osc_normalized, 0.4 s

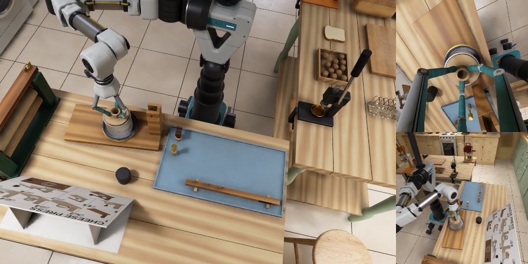R 435 -302 132, 0 0 -100, -65 76 0, 29, tips 0 -20 199, 19 11 199, -18 11 199. Base. Camera 934 81 1079, -48 -6 -88, -26 96 8

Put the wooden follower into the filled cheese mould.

[0.000, 0.001, -0.054, 0.000, 0.000, 0.000, 0.84, 0.000, 0.000, 0.000, 0.000, 0.000, 0.000, 0.000, 0.000, 0.000, 0.000, 0.000, 0.000]
